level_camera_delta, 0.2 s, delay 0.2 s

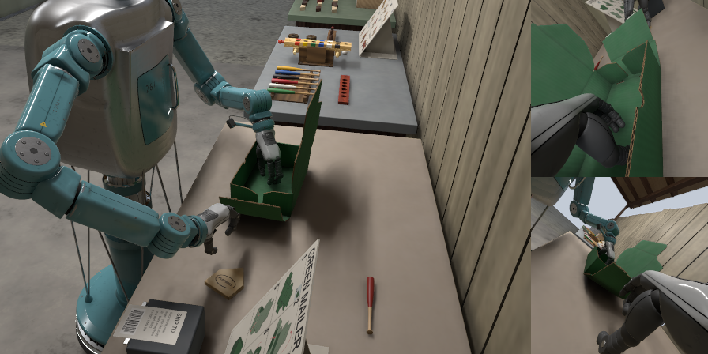R -74 719 889, 28 88 38, 52 -47 71, 54, tips 18 5 121, 17 95 123, 5 52 105. L 27 760 1214, 0 100 2, -48 -2 88, 35, tips 15 -20 124, 20 -69 124, 4 -71 124. Base. Camera 777, 1 53 85, 100 -3 0

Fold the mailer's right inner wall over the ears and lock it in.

R501501499500500500542t497483503i504512501m499554520 L495518504503501502503t500500500i501496502m500498501
